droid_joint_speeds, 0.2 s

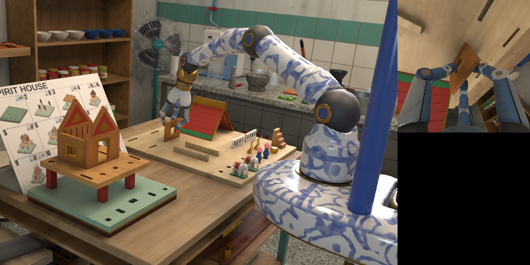R joints 23 61 8 56 -3 50 -18, 705 -209 80, 25 -1 -97, 97 -1 25, 32, tips 0 -24 147, 20 12 147, -21 12 147. Torso joints 592. Base. Camera -197 1079 555, 49 -81 -30, -84 -54 8

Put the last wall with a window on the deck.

[0.00, 0.00, 0.00, 0.00, 0.00, 0.00, 0.00, 0.84, 0.000, 0.019, 0.000, -0.018, -0.010, 0.000, 0.015, -0.012, 0.000, 0.000, 0.000, 0.000, 0.00]
